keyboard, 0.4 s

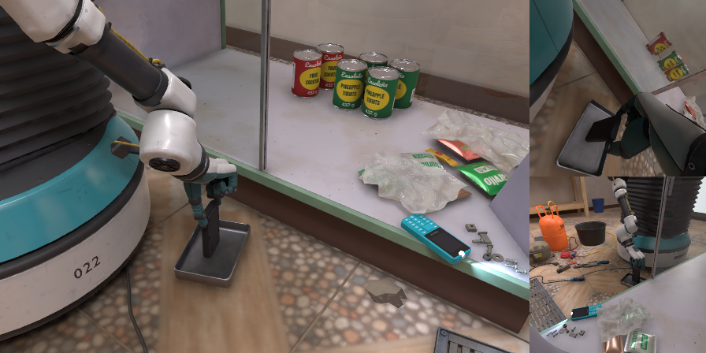R -90 515 640, 11 99 -4, 32 0 95, 32, tips 15 14 125, 15 77 125, 6 44 68, -10 42 61, -21 40 56. Camera 630, 1 57 82, 100 -2 0

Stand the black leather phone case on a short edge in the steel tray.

> f8 x15
